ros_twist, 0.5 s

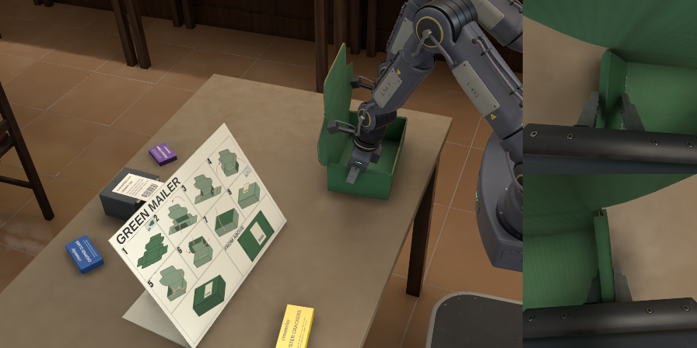R 477 -278 18, 23 -1 -97, 0 -100 1, 10. L 479 -35 63, 26 -12 -96, 0 -99 12, 28. Base. Camera 229 1168 1093, 30 -71 -64, -94 -32 -8

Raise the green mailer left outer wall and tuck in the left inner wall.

right_twist: {linear: {x: 0.000, y: -0.001, z: 0.000}, angular: {x: 0.00, y: 0.00, z: 0.00}}
right_gripper: {position: 0.009}
left_twist: {linear: {x: 0.002, y: 0.021, z: -0.058}, angular: {x: 0.23, y: 0.01, z: 0.00}}
left_gripper: {position: 0.014}
cmd_vel: {linear: {x: 0.000, y: 0.000}, angular: {z: 0.000}}
